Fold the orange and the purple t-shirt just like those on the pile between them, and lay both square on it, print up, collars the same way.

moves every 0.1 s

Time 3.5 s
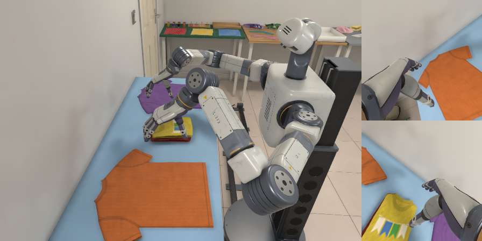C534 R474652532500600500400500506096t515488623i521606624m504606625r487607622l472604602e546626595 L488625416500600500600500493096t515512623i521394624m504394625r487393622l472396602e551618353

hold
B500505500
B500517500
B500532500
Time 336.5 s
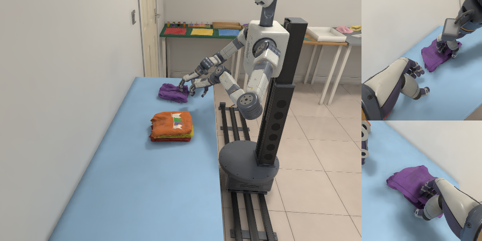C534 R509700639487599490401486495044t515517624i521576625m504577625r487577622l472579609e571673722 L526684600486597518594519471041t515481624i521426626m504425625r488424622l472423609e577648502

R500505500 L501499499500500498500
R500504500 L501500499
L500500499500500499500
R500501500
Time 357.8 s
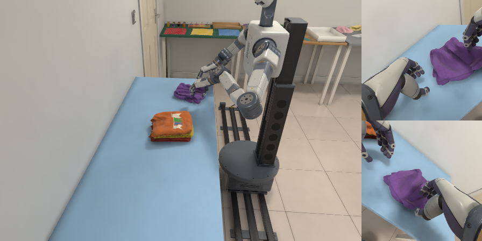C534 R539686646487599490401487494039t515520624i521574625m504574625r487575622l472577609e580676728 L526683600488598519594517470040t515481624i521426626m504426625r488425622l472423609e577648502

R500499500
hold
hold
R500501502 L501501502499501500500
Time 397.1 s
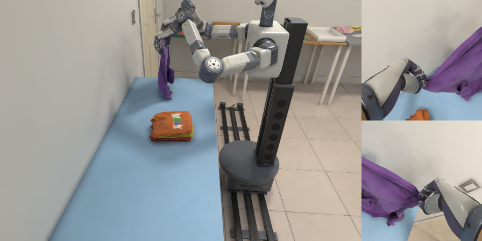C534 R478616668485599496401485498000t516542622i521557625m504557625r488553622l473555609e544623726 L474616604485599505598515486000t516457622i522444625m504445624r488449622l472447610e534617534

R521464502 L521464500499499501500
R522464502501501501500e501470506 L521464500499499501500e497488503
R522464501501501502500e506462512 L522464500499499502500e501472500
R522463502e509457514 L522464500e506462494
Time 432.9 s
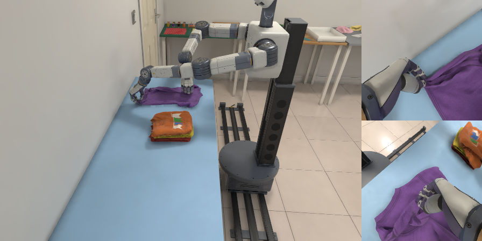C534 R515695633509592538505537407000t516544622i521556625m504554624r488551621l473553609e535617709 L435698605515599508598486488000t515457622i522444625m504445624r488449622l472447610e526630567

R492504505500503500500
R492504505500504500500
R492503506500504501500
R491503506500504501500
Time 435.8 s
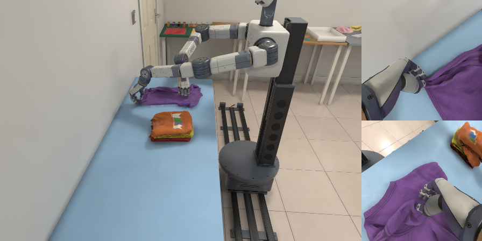C534 R509700634508595531509531405017t515531624i521563625m504563625r488562621l472564609e537622710 L435698605515599508598486488000t515457622i522444625m504445624r488449622l472447610e526629568

R498500495493500500500t500495500i500505500m500505500r500506500l501506500
R498500493493500499500t500496500i500504500m500504500r500504500l500505500
R498500492493500499500r500503500
R497499492493500499500t500497500i500503500m500502500r500503500l500503500
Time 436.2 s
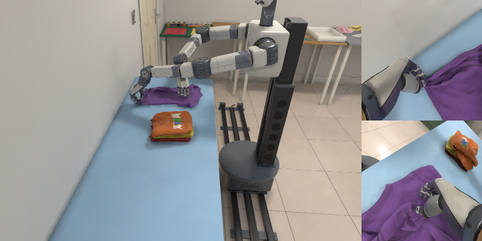C534 R509700632509597523509522403027t515526624i521568625m504568625r488568622l472570609e537625712 L435698605515599508598486488000t515457622i522444625m504445624r488449622l472447610e526629568

R498497492492500499500
R498495492492500500500m500502500e501503503
R498491493493500500500
R498487495493500499500
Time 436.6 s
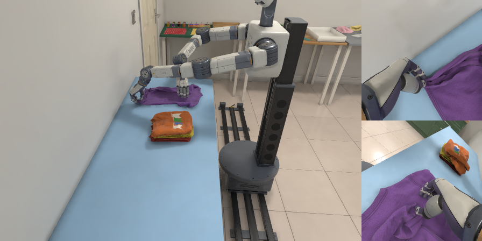C534 R508698628509599512509511401031t515524624i521570625m504570625r488571622l473572609e538627713 L435698605515599508598486488000t515457622i522444625m504445624r488449622l472447610e526630568

R499480497491500499500
R500477500491501499500
R498479504494503499500
R494484506496505500500
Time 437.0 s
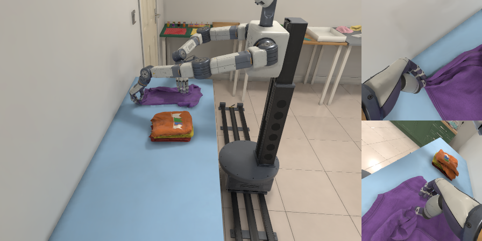C534 R507690627510599501508500400032t515524624i521570625m504571625r488571622l473572609e540627718 L435698605515599508598486488000t515457622i522444625m504445624r488449622l472447610e526630567

R491485509498507500500
R490483510498509500500
R488483512498511500500e505489514
R488486511498512500500e505489513
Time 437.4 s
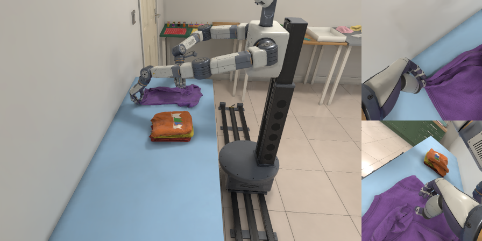C534 R503683631510599496495496400032t515524624i521570625m504571625r488571622l473572609e542624723 L435698605515599508598486488000t515457622i522444625m504445624r488449622l472447610e526630567

R486488512498512500500e505490512
R486490512498513500500
R484491512498514500500
R483492512498515500500t500501500i500501500
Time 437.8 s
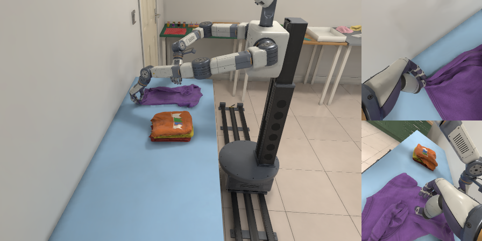C534 R497678636509599491477494403032t515524624i521570625m504571625r488571622l473572609e544621728 L435698605515599508598486488000t515457622i522444625m504445624r488449622l472447610e526630567

R481492512498516500500t500500501i500500501m500499500
R481493512499517500500t500499500
R479493512499517500500t500499500i500499500
R479494511499517500500t500501500
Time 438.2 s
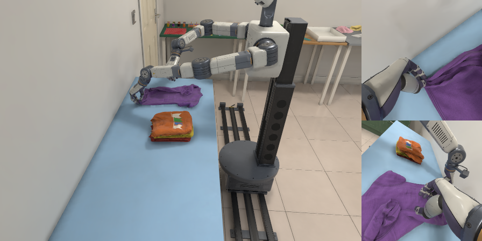C534 R489675640507599487455492411032t515523624i521570626m504570625r488571622l473572609e546618731 L435698605515599508598486488000t515457622i522444625m504445624r488449622l472447610e526630567

R479496512499518501500t500501500e502488504
R480497512499518501500e502486504
R480497511498517501500e500487502
R481498511499517500500t500502500r500499500l500499500e500492501
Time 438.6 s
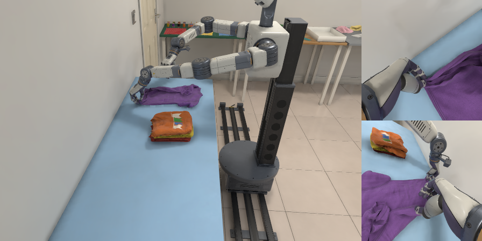C534 R480674645502599484434490426031t515524624i521570625m504570625r488571622l473572609e547613733 L435698605515599508598486488000t515457622i522444625m504445624r488449622l472447610e526630567

R481499511499517500500t500501500i500499500e500492500
R482501510499516501500e498492497
R483501509499516501500t500499500
R483501509499517501500m500499500
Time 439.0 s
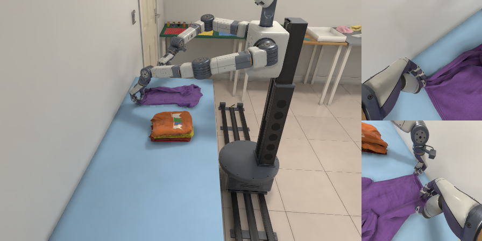C534 R473674649498598483419488443029t515525624i521569625m504570625r488570622l472572609e546610732 L435698605515599508598486488000t515457622i522444625m504445624r488449622l472447610e526630567

R483500510499517501500
R483502510499517500500
R483503510500516500500
R484503508500516501500t500502500r500499500
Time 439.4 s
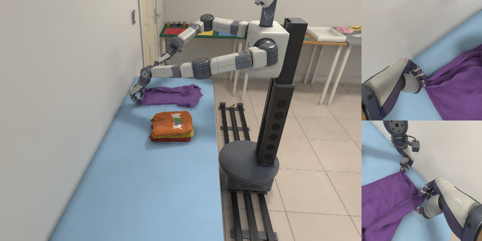C534 R465674654493598483407487464029t515524624i521569625m504569625r488570622l472572609e545610730 L435698605515599508598486488000t515457622i522444625m504445624r488449622l472447610e526630567

R485503507500515501500t500501500
R486503507499513501500
R489504506499510500500
R493503504500507500500
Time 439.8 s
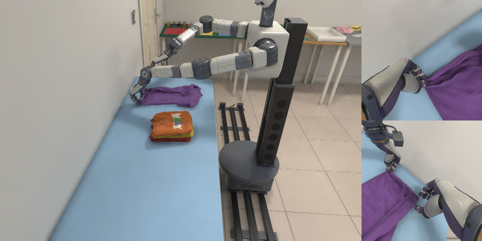C534 R460676656489598483403486482028t515526624i521569625m504569625r488569621l472572609e544612728 L435698605515599508598486488000t515457622i522444625m504445624r488449622l472447610e526630567

R496501502500504500500
hold
hold
hold
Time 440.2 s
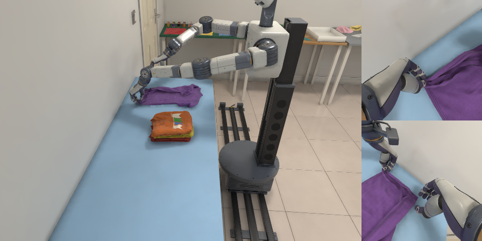C534 R459676657489598484402486486028t515526624i521569625m504569625r488569621l472572609e544612728 L435698605515599508598486488000t515457622i522444625m504445624r488449622l472447610e526630567

R499503496500501503500e498500498
R498505492500501506500t500499500r500501500
R498509487500501508500
R497511484500501510500t500499500i500501500m500501500l500501500
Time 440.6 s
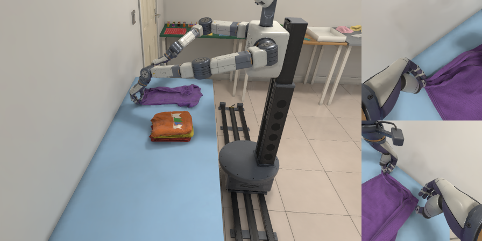C534 R458678654482597484403479487029t515525624i521569625m504569625r488569622l472572609e543614726 L435698605515599508598486488000t515457622i522444625m504445624r488449622l472447610e526630567

R496512483500502511500t500499500
R496512484500502511500r500501500
R497512486500502511500
R498513487500502511500
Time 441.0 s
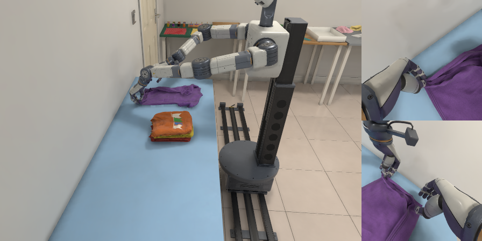C534 R455683647465592485408463489031t515524625i521570625m504570625r487570622l472572609e542624723 L435698605515599508598486488000t515457622i522444625m504445624r488449622l472447610e526630567

R497513489500502511500
R497513491500502510500t500499500
R498513492500503510500e501522490
R499514492501503510500e501522488
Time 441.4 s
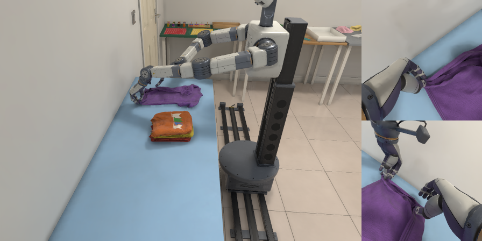C534 R454688643451586487414450493031t515523624i521570625m504570625r487571622l472572609e542634719 L435698605515599508598486488000t515457622i522444625m504445624r488449622l472447610e526630567

R498514494501503509500e502520489
R497514495500502507500e502518490
R496513497500501505500
R496513497500500503500
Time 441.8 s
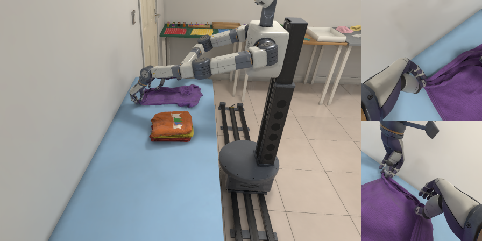C534 R453693641444582488418443494031t515523624i521570625m504570625r487571622l472572609e543642715 L435698605515599508598486488000t515457622i522444625m504445624r488449622l472447610e526630567

R495510499500500502500
R494510499
R493507500500500501500
R492504500
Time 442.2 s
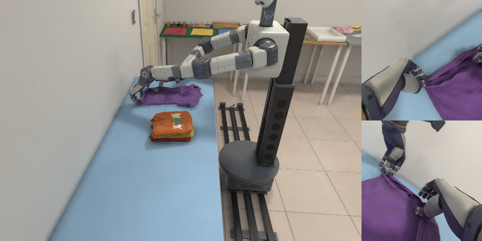C534 R450697641442581488419441494032t515523624i521570625m504570625r487571622l472572609e543645712 L435698605515599508598486488000t515457622i522444625m504445624r488449622l472447610e526630567

R491502501
R490502502
R490501501
R490501501
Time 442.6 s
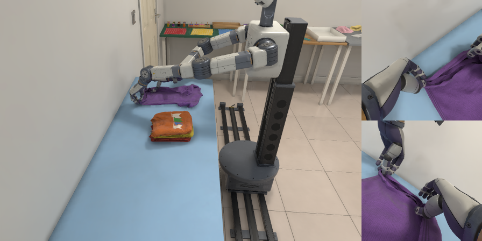C534 R446698642442581488419441494032t515523624i521570625m504570625r487571622l472572609e543645710 L435698605515599508598486488000t515457622i522444625m504445624r488449622l472447610e526630567

R489500501e496496493
R489500502
R489499502
R490500502
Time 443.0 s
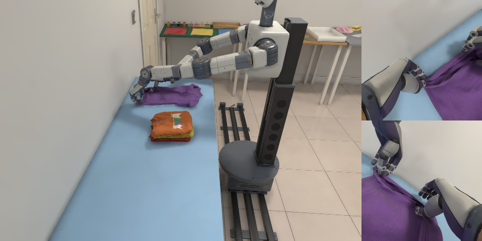C534 R441698642442581488419441494032t515523625i521570625m504570625r487571622l472572609e541644707 L435698605515599508598486488000t515457622i522444625m504445624r488449622l472447610e526630567

R490500502
R491501502
R491500502
R491500503
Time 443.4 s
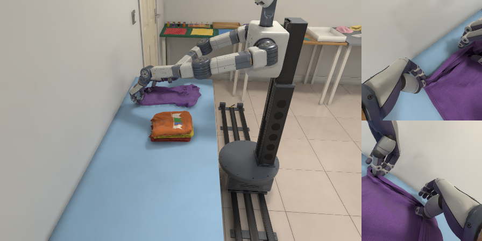C534 R437698643442581488419441494032t515523625i521570625m504570625r487571622l472572609e541644705 L435698605515599508598486488000t515457622i522444625m504445624r488449622l472447610e526630567

R492500502
R494501502
Rt500501500
hold
R500500500
hold
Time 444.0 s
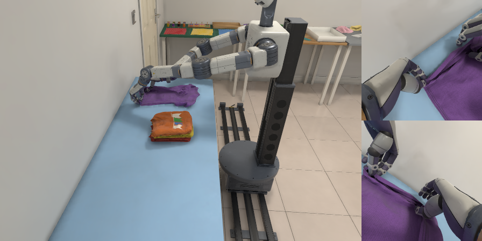C534 R435698644442581488419441494031t515524625i521570625m504570625r487571622l472572609e540645704 L435698605515599508598486488000t515457622i522444625m504445624r488449622l472447610e526630567

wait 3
Rt500500499
L500501500501500502500t501494498i499506498r500499500l500499500
Rt500499500 L499503500501500504500t500502500i499500499m500497500r500494500l500494500
L499504499501500504500t500510502i500494500m500493501r500490500l500492500
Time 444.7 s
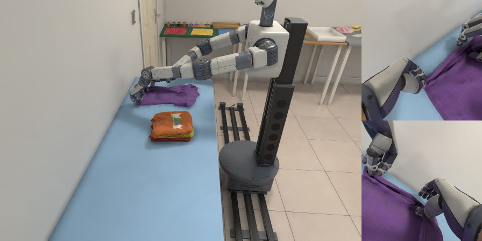C534 R435698644442581488419441494032t515523624i521570625m504570625r487571622l472572609e540645704 L434699605511599509599490488000t515459623i521443625m504443624r488446622l472444609e527630565

L499503500500500505500t500511502i500494500m500493501r500493499l500490500
L498502500500500505500t500514502i500489501m500491501r500492499l499489500
L498501501501500505500t500508500i500494500m500495500r500493500l501493500
L497500500501500505500t500509500i500492500m500492500r500490501l501491500
